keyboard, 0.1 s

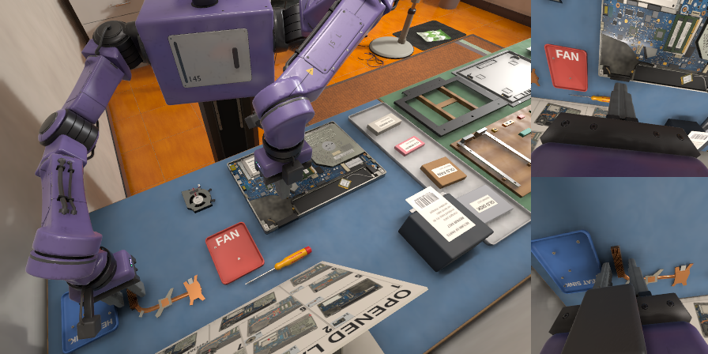R -300 568 160, 0 100 0, 89 0 45, 32. L 16 469 335, 0 100 0, 90 0 44, 0. Base. Camera 1390, -3 78 62, 100 4 0

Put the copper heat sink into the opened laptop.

R> f1
